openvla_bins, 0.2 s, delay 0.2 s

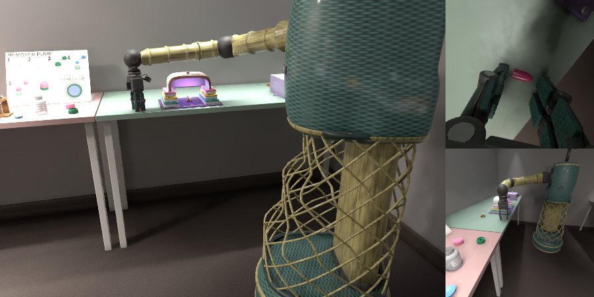R -418 -208 1704, 3 93 37, 48 31 -82, 42. Base. Camera 1233, -1 -93 -36

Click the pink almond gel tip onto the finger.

128 128 128 128 128 128 97 128 128 128
